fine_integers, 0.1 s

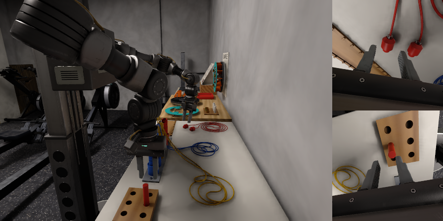R 383 -417 134, 0 0 -100, -100 9 0, 33. L 537 335 60, -17 -13 -98, 62 -78 0, 46. Base. Camera 473 -924 474, -6 96 -26, 100 5 -2
38280,-41680,13380,-21174,23194,0,3300,53685,33515,6007,28853,10025,-3081,4628,0,0,0

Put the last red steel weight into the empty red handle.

37205,-41824,12895,-21186,23234,-21,3300,53716,33606,5912,28845,10021,-3099,4628,-1,0,-1
